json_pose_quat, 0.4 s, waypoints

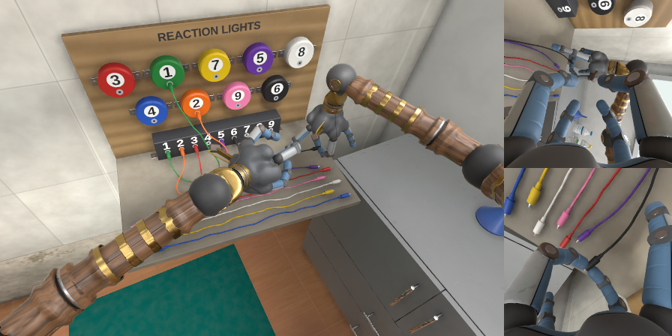R 770 -308 60, 0 1 -100, 99 -11 0, 7, tips 0 -13 162, 124 0 173, 0 14 162, -128 0 171. L 653 -93 238, 51 -79 -35, 73 18 66, 54, tips 0 38 179, 37 0 179, 0 -37 179, -37 0 179. Base. Camera 169 184 821, 60 -24 -77, -33 -94 4
{"right": {"position": [0.770, -0.308, 0.060], "rotation": [0.005, -0.745, -0.667, -0.005], "gripper": 0.007, "thumb": [0.000, -0.013, 0.162], "index": [0.124, 0.000, 0.173], "middle": [0.000, 0.014, 0.162], "ring": [-0.128, 0.000, 0.171]}, "left": {"position": [0.653, -0.093, 0.238], "rotation": [0.568, 0.636, 0.519, -0.061], "gripper": 0.054, "thumb": [0.000, 0.038, 0.179], "index": [0.037, 0.000, 0.179], "middle": [0.000, -0.037, 0.179], "ring": [-0.037, 0.000, 0.179]}, "base": [0.000, 0.000, 0.000]}

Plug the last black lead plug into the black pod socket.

{"right": {"position": [0.754, -0.272, 0.120], "rotation": [0.038, -0.651, -0.758, -0.012], "gripper": 0.000, "thumb": [0.000, -0.007, 0.157], "index": [0.116, 0.000, 0.177], "middle": [0.000, 0.003, 0.154], "ring": [-0.118, 0.000, 0.176]}, "left": {"position": [0.653, -0.092, 0.238], "rotation": [0.567, 0.635, 0.520, -0.060], "gripper": 0.055, "index": [0.038, 0.000, 0.179], "ring": [-0.037, 0.000, 0.178]}}
